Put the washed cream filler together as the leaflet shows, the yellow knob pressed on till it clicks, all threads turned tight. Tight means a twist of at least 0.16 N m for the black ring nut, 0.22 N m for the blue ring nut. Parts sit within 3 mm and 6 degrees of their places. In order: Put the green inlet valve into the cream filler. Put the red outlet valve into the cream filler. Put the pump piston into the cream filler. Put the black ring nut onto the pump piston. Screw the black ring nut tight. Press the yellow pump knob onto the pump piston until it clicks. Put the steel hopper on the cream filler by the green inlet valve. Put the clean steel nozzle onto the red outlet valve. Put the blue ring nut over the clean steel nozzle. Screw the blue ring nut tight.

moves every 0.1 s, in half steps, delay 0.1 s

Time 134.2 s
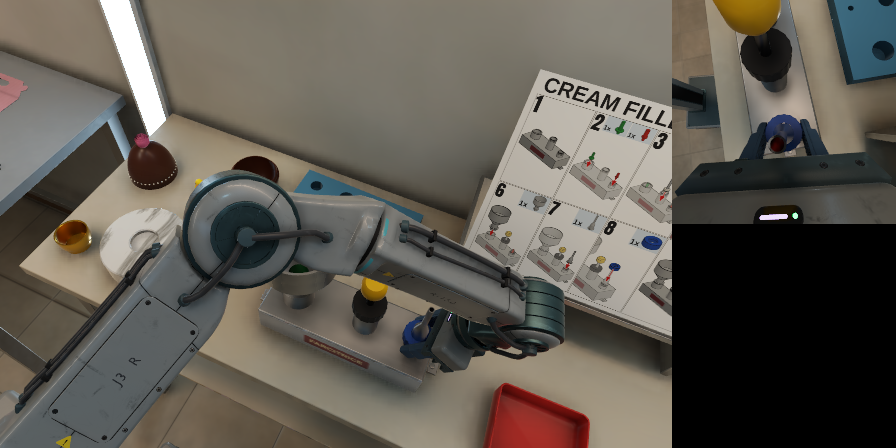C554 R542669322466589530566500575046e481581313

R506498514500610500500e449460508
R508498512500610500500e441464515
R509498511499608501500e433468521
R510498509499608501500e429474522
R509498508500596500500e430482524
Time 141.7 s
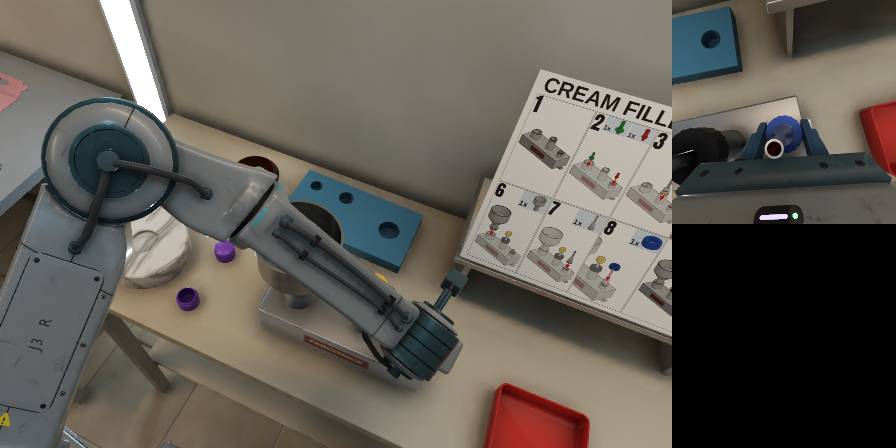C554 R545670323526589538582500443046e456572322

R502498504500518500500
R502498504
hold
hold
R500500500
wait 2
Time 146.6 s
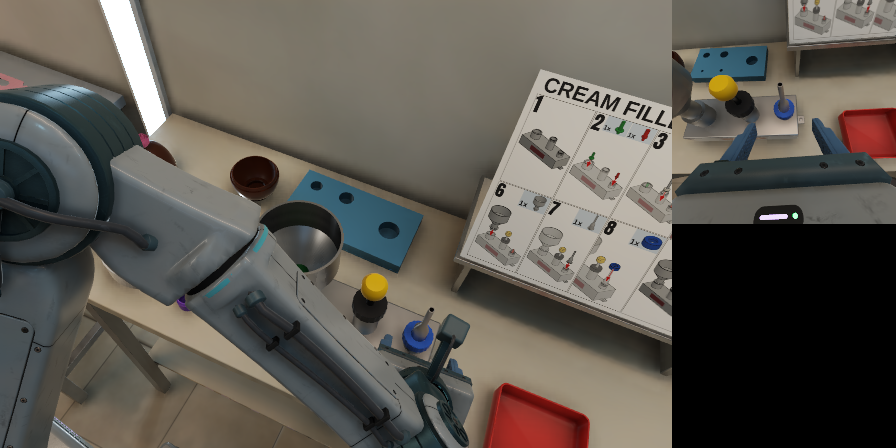C554 R538643305525571566594500465079e457550297

R493460483511498497500e491476468
R498478490507500498500
R498492496
hold
hold
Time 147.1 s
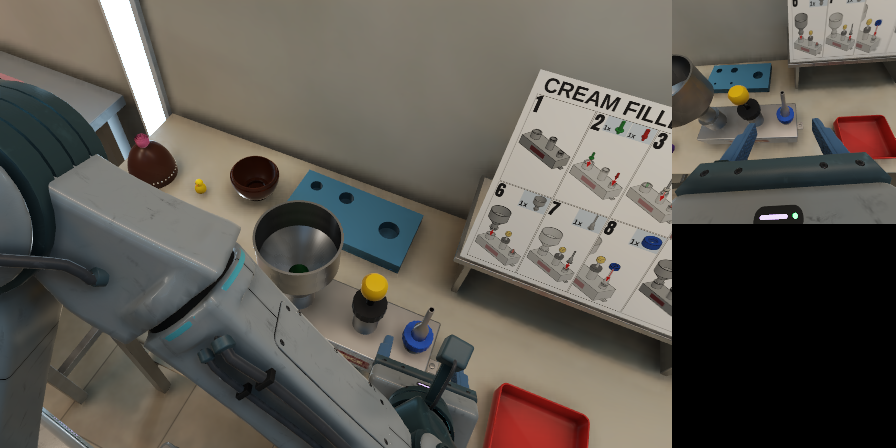C554 R536637303526566570594500465079e456547292

hold
hold
hold
hold
hold
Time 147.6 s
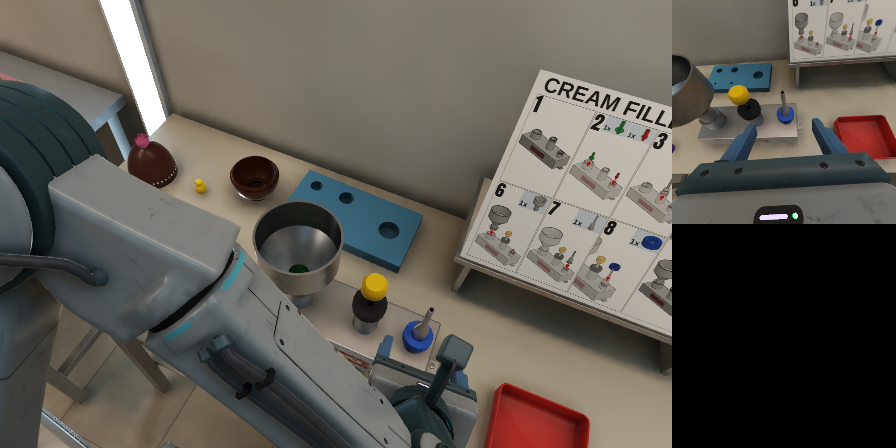C554 R536637303526566570594500465079e456547292

hold
hold
hold
hold
hold
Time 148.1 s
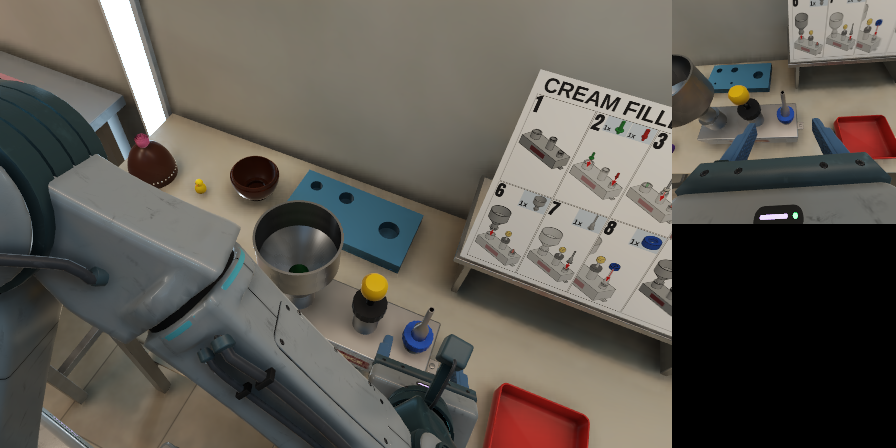C554 R536637303526566570594500465079e456547292

done
